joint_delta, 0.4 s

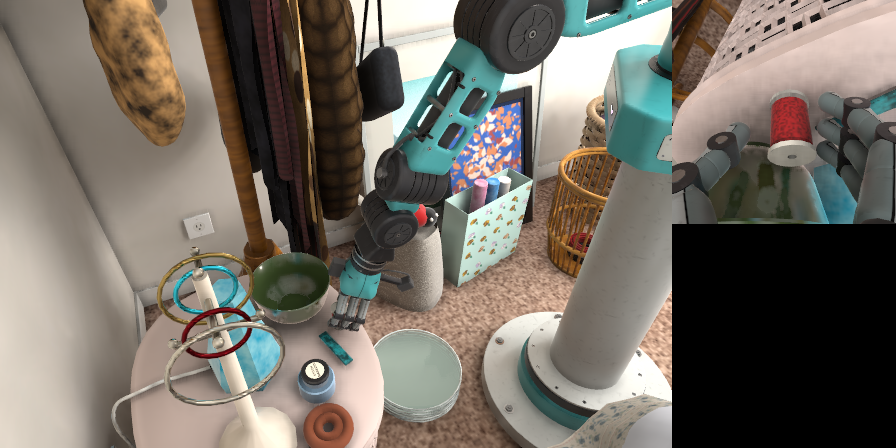R joints -41 91 67 6 2 -73, 505 376 555, 33 14 -93, -39 92 0, 45, tips 0 -30 122, 19 29 123, 0 29 123, -19 29 123. Camera 268 878 1211, 33 -70 -63, -92 -38 -6

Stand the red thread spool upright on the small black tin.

R500501499500499500490t500504500i500496500m500496500r500496500
